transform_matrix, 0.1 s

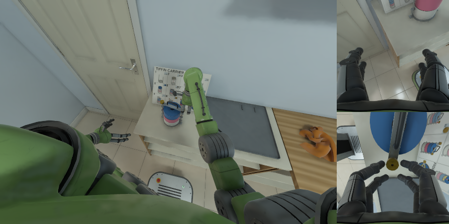R 531 -4 188, 0 1 -100, 100 -1 0, 33, tips 18 -24 147, 18 25 146, -18 18 145, -18 -18 145. L 330 375 134, 69 -24 -68, -44 -89 -13, 126, tips 18 74 147, 18 -74 147, -18 -74 147, -18 74 147. Base. Camera 102 16 768, 55 12 -83, 21 -98 0
right matrix: 0.006 1.000 0.002 0.531 1.000 -0.006 0.007 -0.004 0.007 0.002 -1.000 0.188; gripper: 0.033; thumb: 0.018 -0.024 0.147; index: 0.018 0.025 0.146; middle: -0.018 0.018 0.145; ring: -0.018 -0.018 0.145
left matrix: 0.577 -0.440 0.688 0.330 -0.388 -0.889 -0.244 0.375 0.719 -0.126 -0.683 0.134; gripper: 0.126; thumb: 0.018 0.074 0.147; index: 0.018 -0.074 0.147; middle: -0.018 -0.074 0.147; ring: -0.018 0.074 0.147
base: 0.000 0.000 0.000

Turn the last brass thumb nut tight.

right matrix: -0.472 0.882 0.001 0.540 0.882 0.472 -0.001 -0.001 -0.001 0.001 -1.000 0.189; gripper: 0.028; thumb: 0.018 -0.020 0.147; index: 0.018 0.021 0.146; middle: -0.018 0.018 0.146; ring: -0.018 -0.018 0.147
left matrix: 0.576 -0.440 0.688 0.329 -0.387 -0.889 -0.244 0.375 0.720 -0.126 -0.683 0.133
